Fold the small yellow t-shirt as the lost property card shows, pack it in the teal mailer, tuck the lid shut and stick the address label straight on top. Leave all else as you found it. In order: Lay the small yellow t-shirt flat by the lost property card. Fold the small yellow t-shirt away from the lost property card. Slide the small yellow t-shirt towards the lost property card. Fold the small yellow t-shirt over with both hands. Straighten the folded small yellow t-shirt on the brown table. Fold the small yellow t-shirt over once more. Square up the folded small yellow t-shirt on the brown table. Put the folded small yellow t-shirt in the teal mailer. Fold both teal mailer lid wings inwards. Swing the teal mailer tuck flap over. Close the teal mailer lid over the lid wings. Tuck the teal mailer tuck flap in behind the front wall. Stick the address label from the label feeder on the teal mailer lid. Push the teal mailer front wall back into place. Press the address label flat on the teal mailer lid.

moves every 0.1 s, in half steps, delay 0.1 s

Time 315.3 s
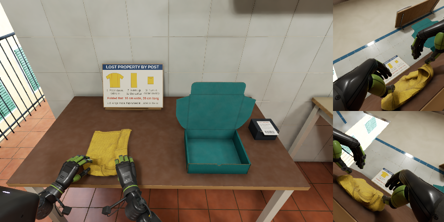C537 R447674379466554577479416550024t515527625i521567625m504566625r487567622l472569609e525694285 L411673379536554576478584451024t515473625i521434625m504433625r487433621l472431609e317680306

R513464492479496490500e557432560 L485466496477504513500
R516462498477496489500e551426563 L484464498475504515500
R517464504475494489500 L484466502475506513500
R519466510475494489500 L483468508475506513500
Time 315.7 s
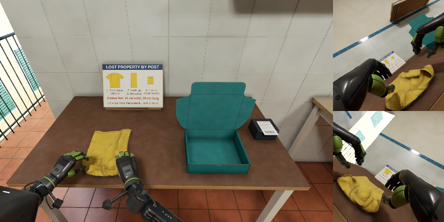C537 R450667378469567568471425560024t515527625i521567625m504566625r487567622l472569609e536681297 L408667378533567566470574440024t515473625i521434625m504433625r487433621l472431609e312669313

R520466516477494489500 L480468516475506513500
R521470522477494489500 L479470525475506513500
R523472526477494489500 L479470529477506513500
R519478522481494490500 L483478524483506510500
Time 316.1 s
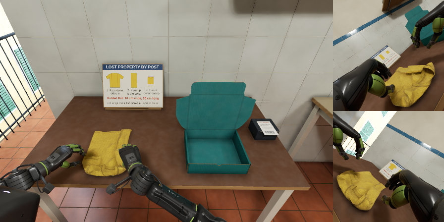C537 R455661381473580553463440571024t515527625i521567625m504566625r487567622l472569609e541666308 L404661381528581552461559429024t515473625i521434625m504433625r487433621l472431609e308655319

R512484515487496495500 L488486515489504505500
R505490506494498499500 L493492507494502503500
hold
hold
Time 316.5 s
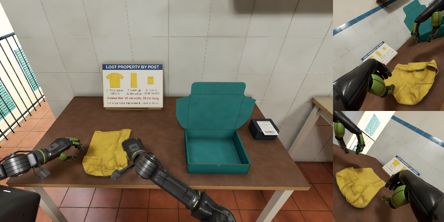C537 R458658384475586544458450575024t515527625i521567625m504566625r487567622l472569609e542659312 L401659385526587543456550425024t515473625i521434625m504433625r487433621l472431609e308648321

hold
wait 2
L502498496
R500498496
hold
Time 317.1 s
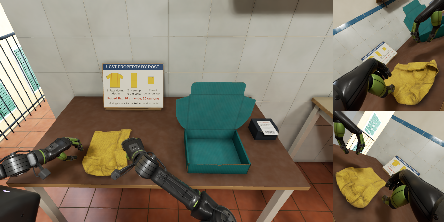C537 R458658384475586544458450576024t515527625i521567625m504566625r487567622l472569609e542659312 L401658385526587543456550426024t515473625i521434625m504433625r487433621l472431609e308648321

hold
hold
B504500500
B514500500
B528499500
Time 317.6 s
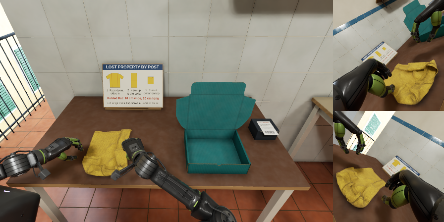C537 R458658384475586544458450575024t515527625i521567625m504566625r487567622l472569609e542659313 L401658385526587543456550426024t515473625i521434625m504433625r487433621l472431609e308648322

B541499500
B550499500
L501502506498500500500 B553499500
B549499500
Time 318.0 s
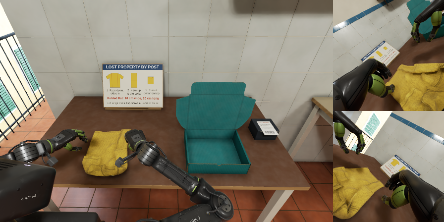C537 R458658397475586544458450575024t515527625i521567625m504566625r487567622l472569609e543659328 L401658398525587543456550426024t515473625i521434625m504433625r487433621l472431609e308648338

B541499500
B528500500
B513500500
hold
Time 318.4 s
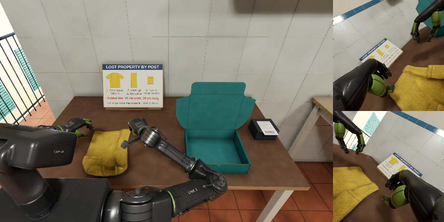C537 R459659419475587543458450576024t515527625i521567625m504566625r487567622l472569609e544659346 L402659420525587542456549425024t515473625i521434625m504433625r487433621l472431609e309648355

hold
hold
hold
hold
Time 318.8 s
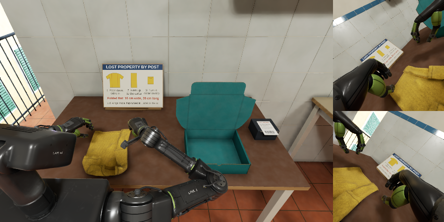C537 R459658418475586544458450575024t515527625i521567625m504566625r487567622l472569609e544659347 L402658419525587543456550426024t515473625i521434625m504433625r487433621l472431609e309648356

hold
L500498496
hold
hold
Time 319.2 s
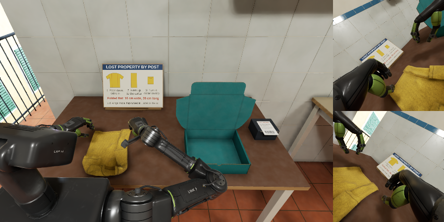C537 R459658419475586544458450576024t515527625i521567625m504566625r487567622l472569609e544659347 L402658420525587542456549425024t515473625i521434625m504433625r487433621l472431609e309648356

R493498495494502497500t500498499i500501500m500502500r500502500l500501500 L503500510496500502500t500501499i500499500r500499500l500499500
R485498492487502495500t500496499i500504500m500505500r500505500l500504500 L508502519494500505500t500502499i500498500m500498500r500498500l500498500
R476498487483504492500t500496500m500504500r500504500 L513504529491500505500t500502500
R474500481479506490500t500494500i500506500m500505500r500505500l500506500 L516506534489500507500t500503500i500497500m500497500r500497500l500497500
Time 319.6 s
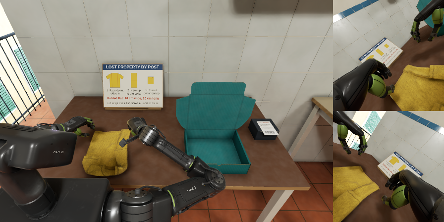C537 R458658418477589540458454578027t515526624i521568625m504568625r487569622l472570609e542659350 L403659422524588540455547424025t515473624i521433625m504433625r487432621l472430609e311648358

R469500477475506489500m500504500r500504500 L516510538487500508500l500498500
R465502476472506487500t500495500i500505500m500505500r500505500l500505500 L518512538487500508500t501503500i500497500m500497500r500497500l500497500
R463504474472506487500t500495500i500505500m500505500r500505500l501505500 L520514536487500510500m500498500
R463506472472506487500t500495500i500505500m500505500r500505500l501505500 L520516534487500510500t500503500i500497500m500497500r500497500l500497500
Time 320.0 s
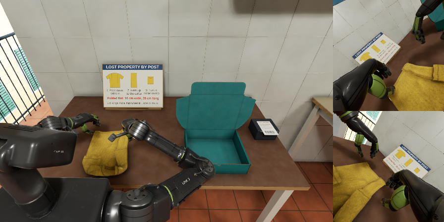C537 R452659413487596524458472587039t515520624i521574625m504574625r487575622l472576610e533656362 L406662430519593531453537420032t515476624i521430625m504430625r487429621l472427609e318647366

R463508472472506487500t500494500i500505500m500505500r500505500l500505500 L520518532487500508500t500502500
R462508470470506485500t500495500i500505500m500505500r500505500l500504500 L519520530487500508500t500503500i500497500m500497500r500497500l500497500
R462510470470506485500t500494500i500506500m500506500r500506500l500505500e447470544 L519522528485500510500
R460512468472506487500t500495500l500505500e458462537 L521520526487500510500
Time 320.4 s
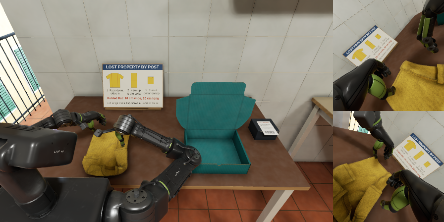C537 R444662407497600504461495592052t515514624i521580625m504580625r487581622l472583610e521652373 L410667437513597521450525417037t515479624i521427625m504427625r487426622l472424609e326646373

R458516462475508489500t500494500i500506500m500506500r500506500l501503500e459456533 L523522524489500507500
R453520457475510491500t500495500l500504499e459454531 L525526521489500507500
R451528455475512493500t500494500i500506500m500506500r500506500l500505498e459458527 L525528521489500507500
R451534455475512493500t500495500l500505498e458466521 L524530517489500507500e538496520
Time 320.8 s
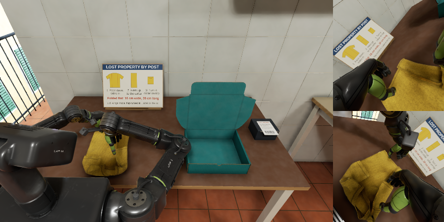C537 R437665399505599486466515593063t515508624i521586625m504586625r487587622l473588610e511643380 L414672442508599512449514415040t515481624i521426625m504425625r487425622l472423609e335645379

R462540464475510493500t500494500i500506500m500506500r500506500l500505498e464476516 L520534514489500507500
R475544477477508495500l500504499e477486509 L513536511491500507500
R489546487486506498500 L506542503
R495542494 L502536500
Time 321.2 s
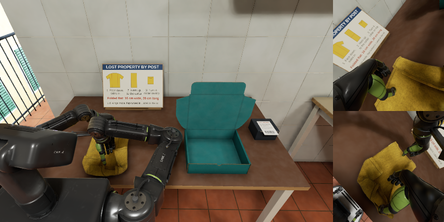C537 R427674390509593466476536590078t515501624i522593625m504593625r487594622l472595607e504638384 L418681445501600502448502414040t515481624i521426625m504425625r487425622l472423609e342645383

R500540496 L502534496500500500500
R502530498500500500500 L502524498
R502516500
L500504498
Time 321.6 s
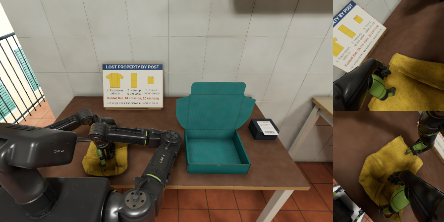C537 R427683389509593463477538590079t515500624i522594625m504594625r487594622l472596607e504642383 L419688446501600502448502414040t515481624i521426625m504425625r487425622l472423609e343649382

R500498498
hold
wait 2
L500500500
L500502500
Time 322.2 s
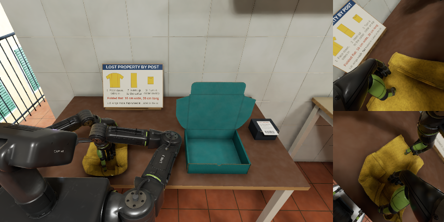C537 R427683390509593463477538590079t515500624i522594625m504594625r487594622l472596607e504642383 L419688446501600502448502414040t515481624i521426625m504425625r487425622l472423609e343649382

L502502498
L502502498
L502502498
L500504498
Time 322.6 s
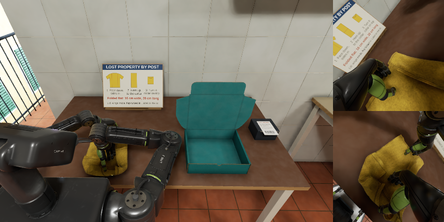C537 R427683390509593463477538590079t515500624i522594625m504594625r487594622l472596607e504642383 L419689446501600502448502414040t515481624i521426625m504425625r487425622l472423609e343650382

L500504498
L500504504
L499504510
L500504516
L498504520
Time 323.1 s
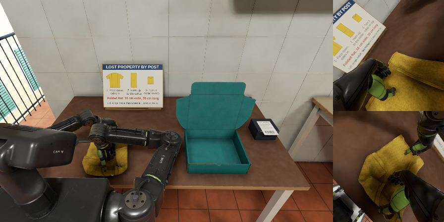C537 R427683389509593463477538590079t515500624i522594625m504594625r487594622l472596607e504642383 L419689447501600502448502414041t515481624i521426625m504426625r487425622l472423609e344650382

L499502524
L499502526t500499500
L499502526
L499502526
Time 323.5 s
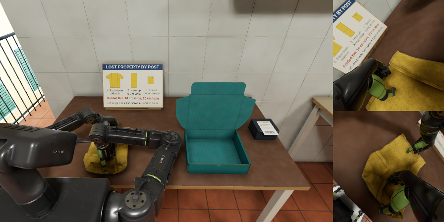C537 R427683390509593463477538590079t515500624i522594625m504594625r487595622l472596607e504642383 L419689452501600501448502414041t515482624i521426625m504426625r487425622l472423609e347649383

L499502526t499498500
L499502528
L499502528
L499502526
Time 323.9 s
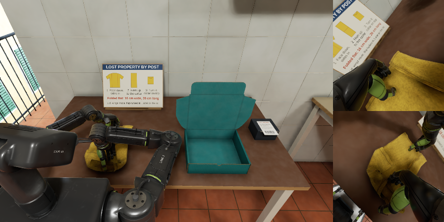C537 R427683390509593463477538590079t515500624i522594625m504594625r487595622l472596607e504642383 L419689458501600501448501414040t515481624i521426625m504426625r487425622l472423609e351648385

L499502526
L499502526i501499500
L499502526
L499502526
